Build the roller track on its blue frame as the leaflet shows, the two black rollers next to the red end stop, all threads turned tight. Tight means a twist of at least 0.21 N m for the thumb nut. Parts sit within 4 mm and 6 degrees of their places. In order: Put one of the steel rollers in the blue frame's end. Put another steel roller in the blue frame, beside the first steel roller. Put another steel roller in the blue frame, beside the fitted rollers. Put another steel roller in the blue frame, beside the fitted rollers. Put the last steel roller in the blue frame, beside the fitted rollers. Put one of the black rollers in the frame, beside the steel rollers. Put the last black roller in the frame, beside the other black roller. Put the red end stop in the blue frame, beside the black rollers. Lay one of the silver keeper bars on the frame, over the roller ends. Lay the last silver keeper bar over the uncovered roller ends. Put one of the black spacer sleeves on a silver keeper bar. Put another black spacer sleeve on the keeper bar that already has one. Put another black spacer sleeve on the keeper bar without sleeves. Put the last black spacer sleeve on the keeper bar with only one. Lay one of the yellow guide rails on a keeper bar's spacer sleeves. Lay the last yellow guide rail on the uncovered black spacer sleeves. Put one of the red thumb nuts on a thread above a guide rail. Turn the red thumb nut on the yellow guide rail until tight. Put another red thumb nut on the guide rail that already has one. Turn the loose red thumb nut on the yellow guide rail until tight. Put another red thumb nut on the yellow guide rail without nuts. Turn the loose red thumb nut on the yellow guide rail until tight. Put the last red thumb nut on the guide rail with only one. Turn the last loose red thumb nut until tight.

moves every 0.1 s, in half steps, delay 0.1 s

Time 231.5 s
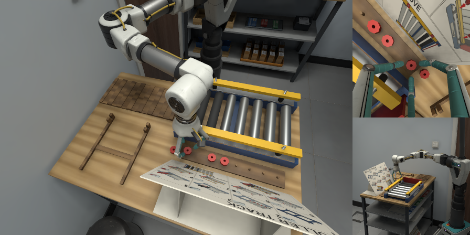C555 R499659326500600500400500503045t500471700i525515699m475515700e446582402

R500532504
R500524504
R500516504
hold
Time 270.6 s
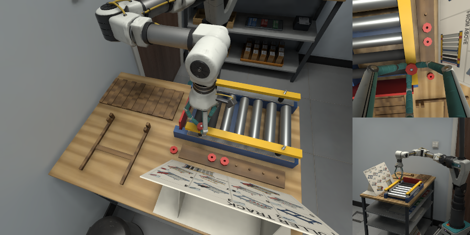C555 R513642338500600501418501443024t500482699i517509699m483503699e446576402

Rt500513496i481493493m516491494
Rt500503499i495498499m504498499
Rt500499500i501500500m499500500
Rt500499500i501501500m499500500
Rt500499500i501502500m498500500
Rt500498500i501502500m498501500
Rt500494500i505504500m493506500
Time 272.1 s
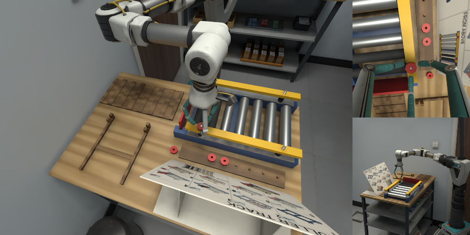C555 R512638338500600500417500444042t500473699i524513699m476513700e446576402

R528498408502532500500e593622424
R544538409500534502500e598598428
R548578432500534504500
R540598457498532504500
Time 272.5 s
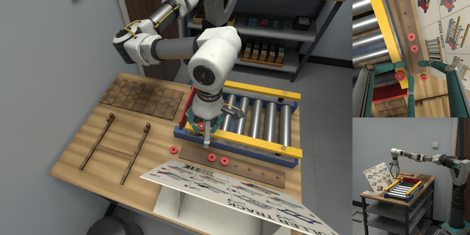C555 R516636324501600501409502459042t500473699i524513699m476514700e459593391

R524598482498526502500
R510578495496520502500
R504546502
R502518504498506500500
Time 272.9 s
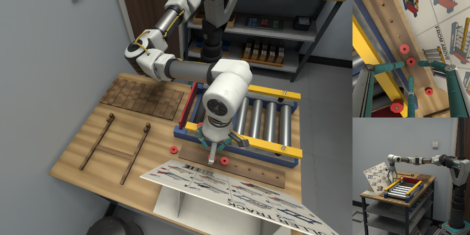C555 R521653318500600501403500475042t500473699i524513699m476514700e465600388

hold
hold
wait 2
R500498502
R498498502
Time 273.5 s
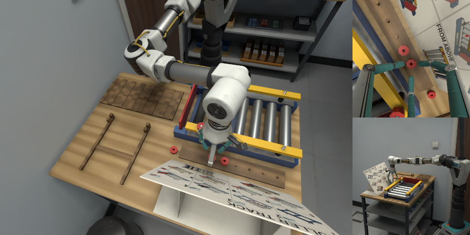C555 R521655318500600500403500477042t500473699i524513699m476514700e464600389

hold
hold
hold
R504512502500498500500
R506528501
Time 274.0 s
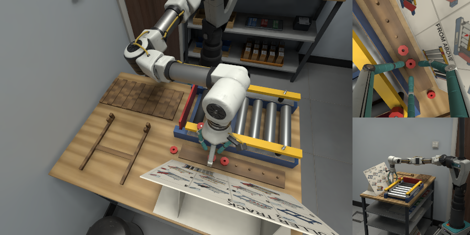C555 R521655318500600500403500477042t500473699i524513699m476514700e464600389

R506542501
R504540500
R502532502
R502524504
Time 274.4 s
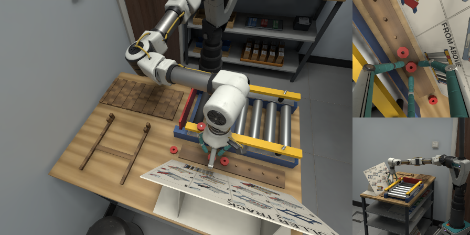C555 R522662318500600500403500477042t500473699i524513699m476514700e465602389

R500514504
hold
R500498502
hold
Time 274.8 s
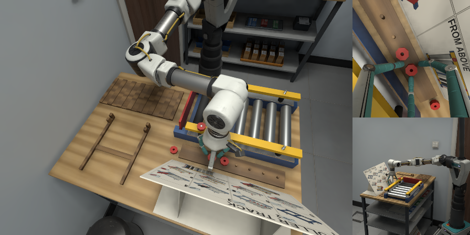C555 R522665318500600500403500477042t500473699i524513699m476513699e464603389

hold
Rm501500500
Rt500502500i498499500m503499500
Rt500505500i496498500m505498500
Ri496498500
Rt500504500i496498500m505498500
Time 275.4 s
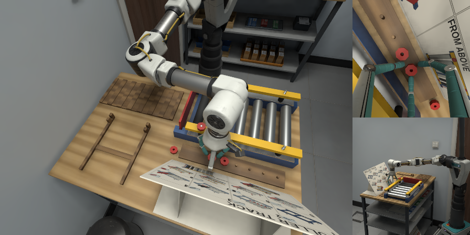C555 R522665318500600500403500477038t500475699i522512699m477513700e464603389

Rt500504500i496498500m504497500
Rt500504500i496498500m505497500
Rt500505500i496498500m505497500
Rt500502499i496498499m504497499
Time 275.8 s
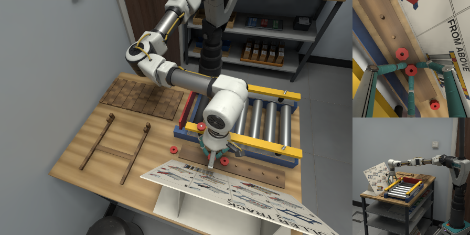C555 R522665317500600500403500477028t500480700i518510700m481511700e464603389

Rt500507497i490494496m511494496
Rt500512496i484490494m518490493
R500494504t500513496i483490494m518490493
R500478504
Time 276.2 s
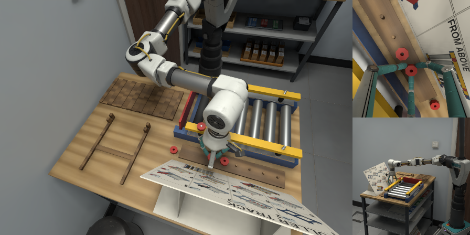C555 R522665317500600500403500477025t500482699i516509699m483510700e464603389

R500454504
R502422502
R502398502500498500500m518489493
R506398503500484500500
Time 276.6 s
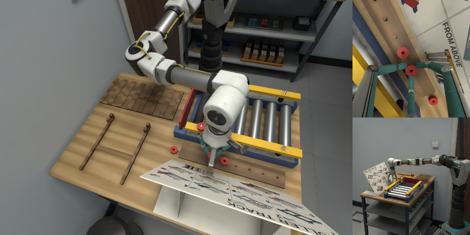C555 R522659318500600500403500476025t500482699i516509699m483510699e465602389

R510412503500464500500e517474483
R516434503500428500500e517474483
R520448502500398500500e517476485
R524458502500376500500e519476484
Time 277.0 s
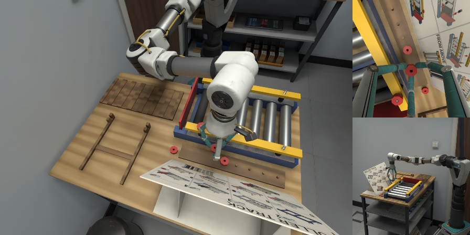C555 R523644317500600500409500459025t500482699i516509699m483510699e467598386

R528464500500368500500
R534468501500366500500e523482484
R538472501500366500500e527488484
R542476502500366500500i483492494e530486482
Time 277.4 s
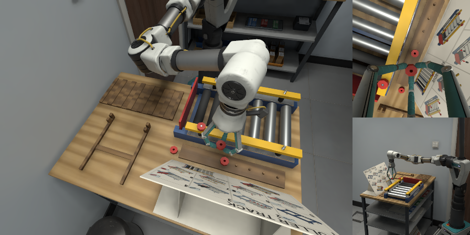C555 R528638317500600500462500407025t500482699i516509699m483510699e471594384

R546478502500366500500e529486484
R550482502500366500500e534486483
R554484501500366500500e536486483
R554486501500366500500e536484483
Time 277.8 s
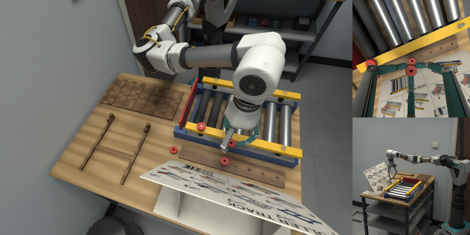C555 R535634317500600500540500408025t500482699i516509699m483510699e476592381

R554488501500366500500e538488483
R554488501500366500500e542494483
R556488501500366498500e542486483
R556486501500366498500e539482485
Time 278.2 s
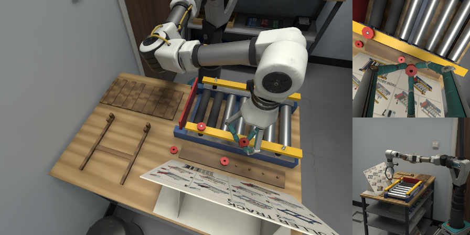C555 R545633317500600501593500464025t500482699i516509699m483510699e482589378

R556486501498366500500e539480485
R556486501498366500500
R556488501498366500500e543482486
R554488501500366500500e543480488
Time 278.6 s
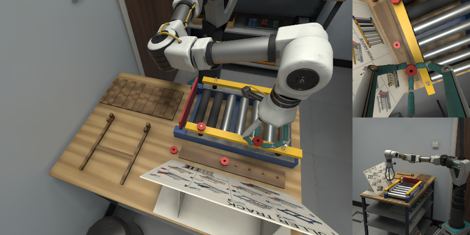C555 R554631316500600500591500542025t500482699i516509699m483510699e489586375

R554486501498366500500e545482488
R556486503498366500500e549492488
R556488503498366500500e547490490
R556488501500366500500
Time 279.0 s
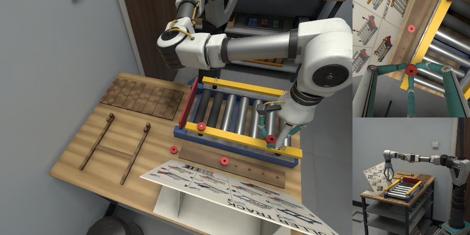C555 R564629316500600500533500594025t500482699i516509699m483510699e497583373

R554488501500366500500
R554486501500370500500e545478496
R548488502498382500500e539474495
R532490503498418500500
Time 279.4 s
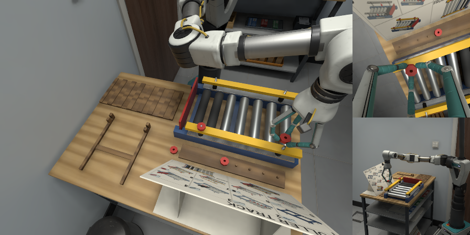C555 R573628316499600500456499590025t500482699i516509699m483510699e505581372

R516494503
R504496502500486498500
hold
hold
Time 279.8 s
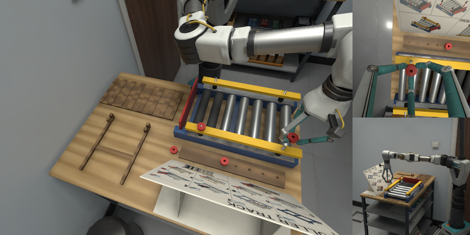C555 R578627315499600500427500568025t500482699i516509699m483510699e508578372

hold
R500516502500492500500
R500534502500482500500
R500550502500474500500
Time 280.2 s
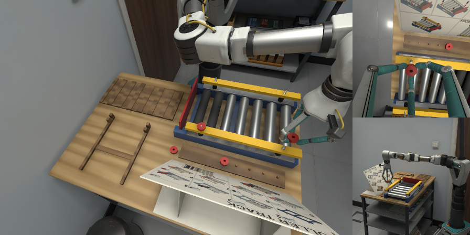C555 R578628315500600500426500567025t500482699i516509699m483510699e508578372

R500550502500476500500
R500544504500484500500
R500534504
R500528504
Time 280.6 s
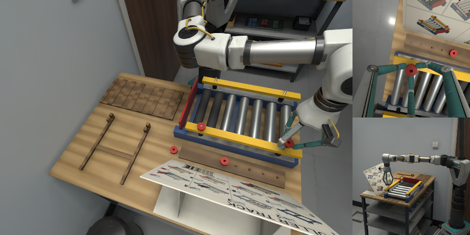C555 R578636315500600500418500557025t500482699i516509699m483510699e507582372

R500520502
R500512504
hold
hold
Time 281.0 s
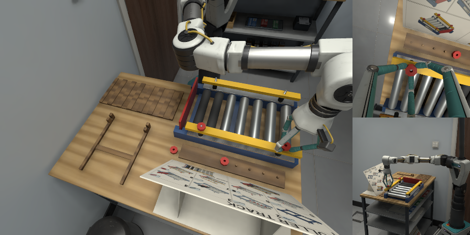C555 R578641315500600500417500556025t500482699i516509699m483510699e506584372

hold
R500498504498504500500
R500498504498518500500
R500498504500558500500
R500498504500602500500e506500499
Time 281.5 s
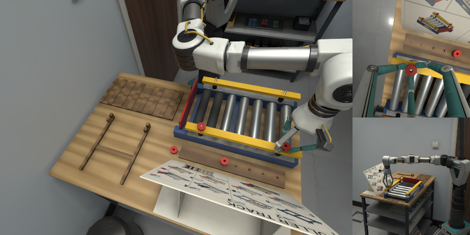C555 R578641315500600500421500561025t500482699i516509699m483510699e506584372

R500498504500634500500
R500496504500646500500
R500498504500648500500
R500498504500648500500e502504500
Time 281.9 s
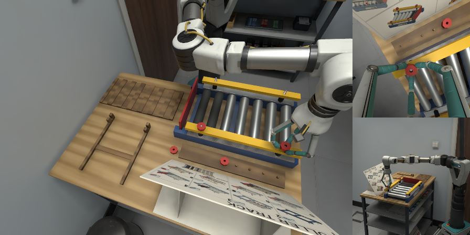C555 R577641315500600500485500599025t500482699i516509699m483510699e506585372

R499498506500648500500
R499498506500650500500t500511497i482493494
R499498506500650500500
R501498506500650500500e502504500
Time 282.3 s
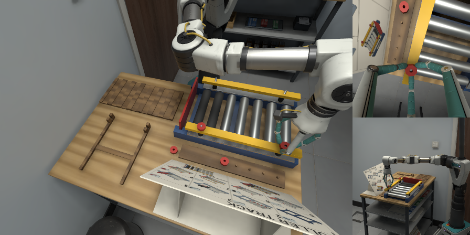C555 R577641315500600500567500575025t500482699i516509699m483510699e506585372

R502498504500648500500
R502498504500648500500
R502498504500648500500
R502498504500648500500e504504500
